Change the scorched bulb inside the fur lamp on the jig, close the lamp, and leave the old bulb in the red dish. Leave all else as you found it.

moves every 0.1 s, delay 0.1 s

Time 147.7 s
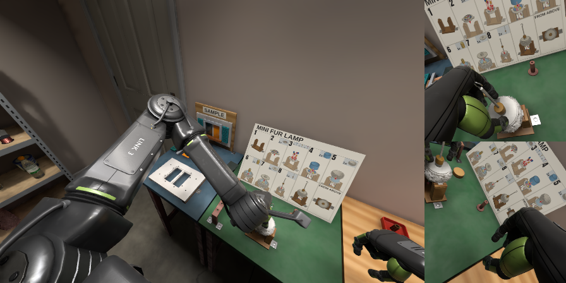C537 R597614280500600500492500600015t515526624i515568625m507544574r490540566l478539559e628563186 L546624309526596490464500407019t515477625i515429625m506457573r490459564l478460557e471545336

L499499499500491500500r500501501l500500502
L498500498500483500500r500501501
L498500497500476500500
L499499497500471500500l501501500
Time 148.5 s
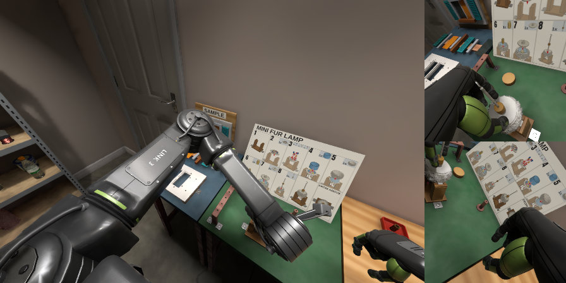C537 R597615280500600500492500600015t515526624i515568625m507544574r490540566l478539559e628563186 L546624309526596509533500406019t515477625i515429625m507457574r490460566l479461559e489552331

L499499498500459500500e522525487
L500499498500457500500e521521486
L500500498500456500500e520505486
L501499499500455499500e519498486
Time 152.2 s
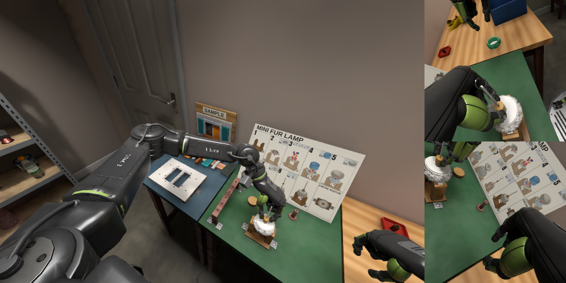C537 R597614280500600500492500600015t515526624i515568625m507544574r490540566l478539559e628563186 L547624309489596475408500540005t515467625i515437626m507457575r490460566l479461559e455566338

L499501499500515500500t501485495i502515495
L500500498500522500500m500500497r500500497l501500497
L500500498500528500500m500500497r500500497
L500500497500533500500m500500497r500500497l501499497
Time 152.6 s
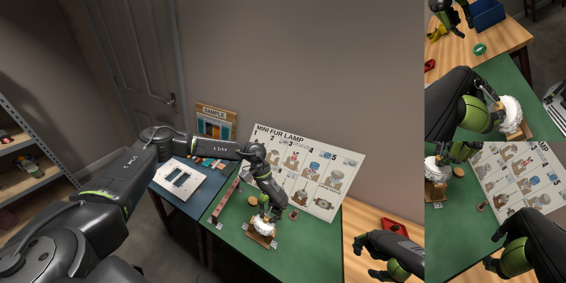C537 R597614280500600500492500600015t515526624i515568625m507544574r490540566l478539559e628563186 L547625309483596478422500562004t515466624i515439625m507456571r490460563l479461557e461568337

L500500497501537500500m500500497r500500497
L500500497501539500500
L499500496500540500500m500500497r500500497l500500498
L499500496500541500500
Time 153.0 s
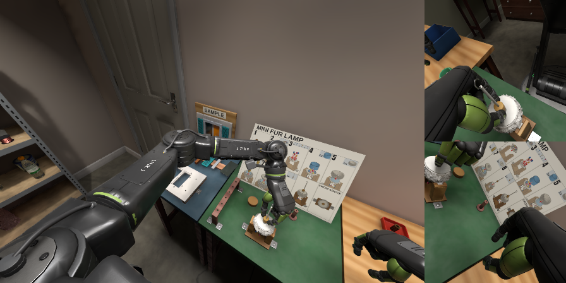C537 R597614280500600500492500600015t515526624i515568625m507544574r490540566l478539559e628563186 L547625309475596491467500594004t515466624i515439625m507456568r491460560l479460554e477569334

L499500496501542500500
L498500496501542500500m500500497r499499498l500499499
L498500497501542500500
L498500497501542500500
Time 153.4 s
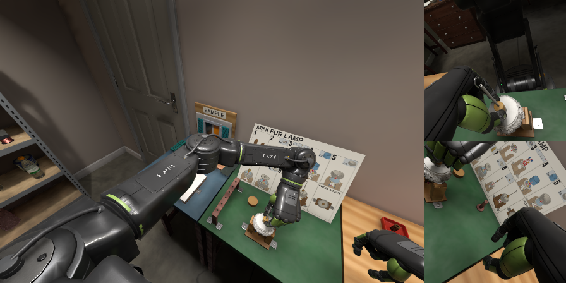C537 R597614280500600500492500600015t515526624i515568625m507544574r490540566l478539559e627563186 L547625309474596507528500596004t516466624i515439625m507456565r490460557l479460552e494568327

L497500497501542500500i502513496m500499498r500498499l500499499
L497500497501542500500
L497500498501541500500
L497500498501541500500
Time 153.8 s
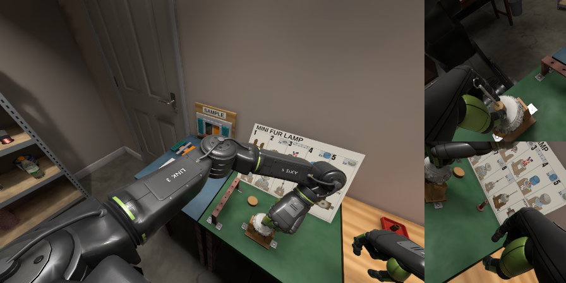C537 R597614280500600500492500600015t515526624i515568625m507544574r490540566l478539559e627563186 L546625308484596522579499561004t516466624i515439625m507455563r490458556l478459551e503565321

L496500498501542500500
L496500499501542500500
L496500500500541500500e498494502
L496500500500541500500e494500505
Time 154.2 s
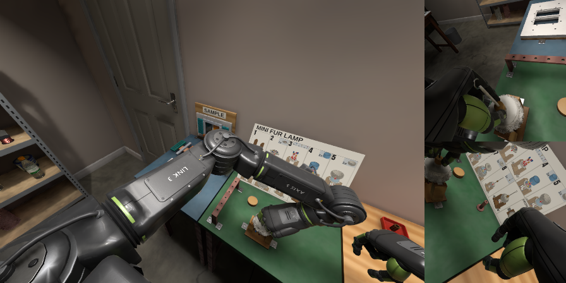C537 R597614280500600500492500600015t515526624i515568625m507544574r490540566l478539559e627564186 L546625308500596528600499502004t516466624i515439625m507455562r490458556l478459551e505560320

L496500501501541500500e490501508
L496500501501540500500e488504509
L497500501500539500500e484506511
L498500501500539500500
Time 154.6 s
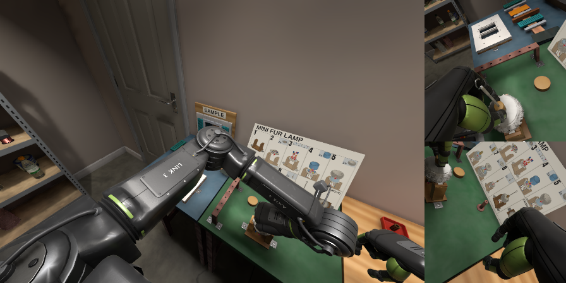C537 R597614280500600500492500600015t515526624i515568625m507544574r490540566l478539559e627564186 L546625309516596523583500444004t516466624i515439625m507455562r490458556l478459551e501561324

L498499501501538500500e487471509
L498499501501537500500
L499499502500536500500
L499499501499535500500
